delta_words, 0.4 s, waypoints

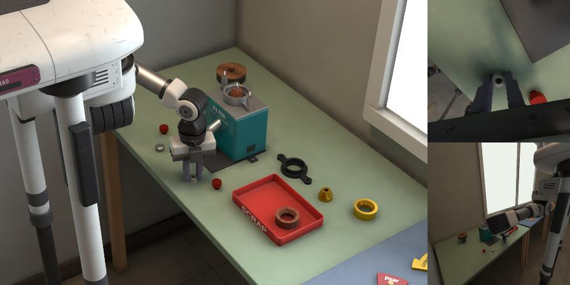R -36 1197 1422, 1 100 0, 97 -1 24, 21. Base. Camera 1212, 1 61 79, 100 -2 0

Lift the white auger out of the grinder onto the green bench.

R right 0 tipaway 0 open 15 B500500500
